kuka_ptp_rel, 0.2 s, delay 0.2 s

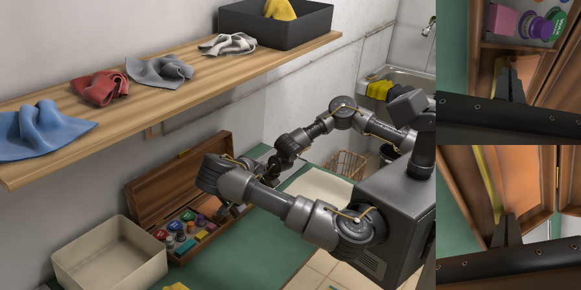R joints 102 -7 -121 81 -53 -16 78, 639 42 42, 54 10 -83, 82 16 55, 2. L joints 104 29 -122 110 -62 -30 -90, 601 247 43, 54 10 -84, 82 16 55, 3. Torso joints 666. Base. Camera -331 991 1060, 67 -53 -52, -62 -79 0

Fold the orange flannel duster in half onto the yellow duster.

R: PTP_REL {A1 -0.14, A2 0.02, A3 -0.04, A4 0.17, A5 0.01, A6 -0.23, A7 0.11}
R: GRIP(0.0)
L: PTP_REL {A1 -0.25, A2 -0.09, A3 -0.08, A4 0.11, A5 0.03, A6 -0.31, A7 0.20}
L: GRIP(3.0)
